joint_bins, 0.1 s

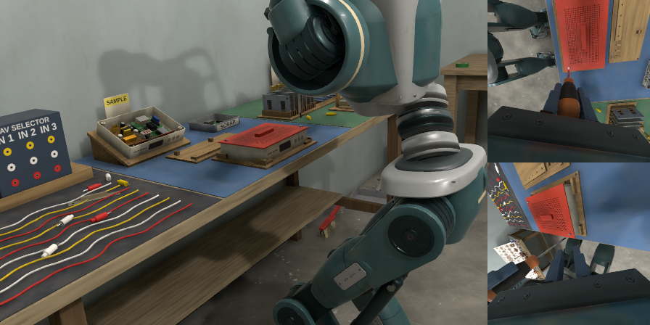R joints 85 80 -84 125 -52 71 -144, 316 -197 149, -16 66 -74, -1 -75 -66, 19. L joints 148 -10 -116 96 -25 63 143, 297 -108 226, -2 -2 -100, 94 -34 -2, 29. Torso joints 291. Base. Camera -387 975 376, 60 -73 -31, -79 -61 -8

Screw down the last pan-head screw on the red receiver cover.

128 128 128 128 128 128 128 44 127 128 127 129 127 127 128 0 128 128 128 128
